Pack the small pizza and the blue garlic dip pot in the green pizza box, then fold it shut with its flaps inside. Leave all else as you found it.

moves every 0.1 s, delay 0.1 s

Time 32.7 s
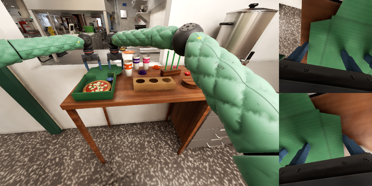C536 R451577440498600500599502510092e549512356 L407578435503600500599497511092e343526323 E502536

L514495499501501497493
hold
L507499499500500497500
hold
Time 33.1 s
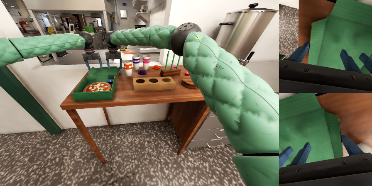C536 R448576439497600500599503510087e547512356 L409576435503600501599497510088e344525324 E502536

hold
R503502498 L499501499
R510504499500499502500 L493503498
R514507500e505510504 L489506498
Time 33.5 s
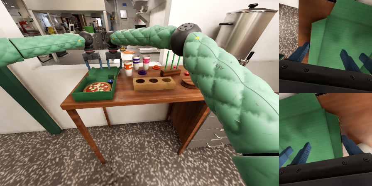C536 R449576439496600500599504510086e547513356 L409576435504600500599496511087e344526324 E502536

R512507500 L490507497
R507509499 L495509497
R502510498 L501510498
R496507498 L506507500
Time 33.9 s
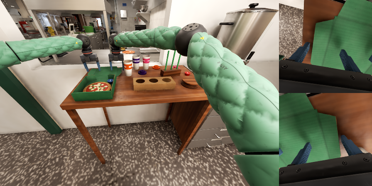C536 R453580439495600500599505511084e552513356 L405580434505600500599495510085e342528322 E502536

R493502498 L509502500
R493496498 L509496500
R496492498500500500490 L507492499500499500489
R497490498500500501500 L506489499
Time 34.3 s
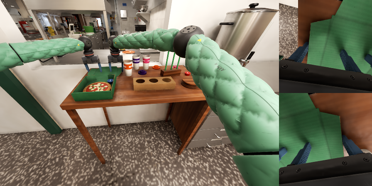C536 R451582439495600499599505511086e550514356 L407583434505600500599495511087e342529323 E502536

R498490498500500502470 L505489499501500499469
R498489498500500504500 L504488499501500497500
R493492497500499506471 L508492499501501494471
R492495498499500508500 L509495500500500491500
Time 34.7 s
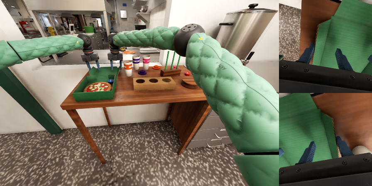C536 R450578439493600499599507510057e551513357 L407578435506600501599494511058e342528323 E502536

R489495498499500510497 L513496501501500490497e501507503
R485496497499500511500 L518496501501500490500
R482497495499500510500 L520497500501500490500
R484498495499500508500 L517498500501501492500
